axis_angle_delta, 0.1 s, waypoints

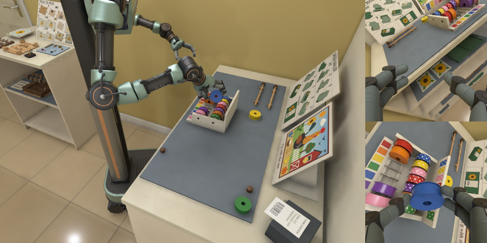R 456 -240 174, 54 36 -76, 83 -11 54, 47, tips 0 -32 145, 12 30 146, -12 34 147. L 386 238 121, 57 -67 -47, -81 -40 -43, 56, tips 0 37 146, 12 -36 147, -12 -36 147. Base. Camera 246 -1112 782, 6 75 -66, 100 -8 0

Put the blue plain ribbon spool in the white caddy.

right position: -3.3 3.4 -2.4; rotation: 0.99 -0.05 -0.15 21.0; gripper: 3.3; thumb: 0.0 1.1 -0.2; index: 0.0 -0.4 -0.1; middle: 0.0 -1.3 -0.2
left position: 0.0 0.1 0.0; gripper: 5.4; thumb: 0.0 0.0 0.0; index: 0.0 0.1 -0.1; middle: 0.0 0.0 0.0
base: 0.0 0.0 0.0
